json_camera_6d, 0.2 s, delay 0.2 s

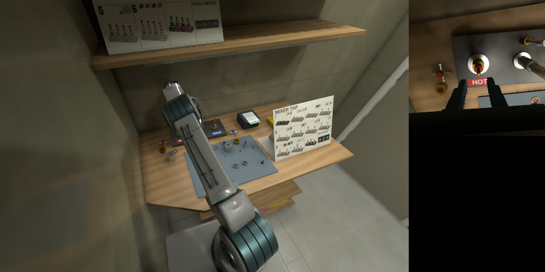R -156 -78 956, 0 69 72, 96 -21 20, 36. Base. Head -17 46. Camera 772, 0 -70 -72
{"arm": {"position": [-0.156, -0.078, 0.956], "rotation": [-0.291, -0.689, 0.664, 0.957, -0.208, 0.203], "gripper": 0.036}, "base": [0.000, 0.000, 0.000], "head": [-0.293, 0.802]}

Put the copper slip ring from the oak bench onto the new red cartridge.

{"arm": {"position": [-0.176, 0.010, 0.927], "rotation": [-0.291, -0.683, 0.670, 0.957, -0.207, 0.204], "gripper": 0.040}, "base": [0.000, 0.000, 0.000], "head": [-0.293, 0.802]}
